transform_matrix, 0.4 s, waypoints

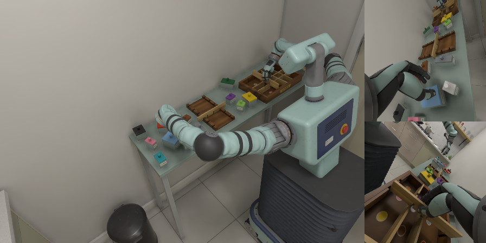R 514 -256 72, -8 9 -99, 1 100 8, 1, tips 13 31 104, 20 44 105, 5 45 105. L 460 423 143, 0 0 -100, -70 72 0, 26, tips 12 -20 105, 20 -59 105, 5 -58 106. Base. Camera -300 809 978, 65 -35 -68, -57 -81 -13
right matrix: -0.997 0.009 -0.077 0.514 0.002 0.996 0.085 -0.256 0.077 0.085 -0.993 0.072; gripper: 0.001; thumb: 0.013 0.031 0.104; index: 0.020 0.044 0.105; middle: 0.005 0.045 0.105
left matrix: -0.717 -0.697 -0.002 0.460 -0.697 0.717 0.000 0.423 0.001 0.002 -1.000 0.143; gripper: 0.026; thumb: 0.012 -0.020 0.105; index: 0.020 -0.059 0.105; middle: 0.005 -0.058 0.106
base: 0.000 0.000 0.000

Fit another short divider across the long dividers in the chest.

right matrix: -0.997 0.010 -0.077 0.513 0.003 0.996 0.086 -0.256 0.077 0.085 -0.993 0.086; gripper: 0.000; thumb: 0.016 0.043 0.100; index: 0.018 0.039 0.103; middle: 0.005 0.040 0.102
left matrix: -0.717 -0.697 -0.002 0.459 -0.697 0.717 0.000 0.423 0.002 0.001 -1.000 0.144; gripper: 0.025
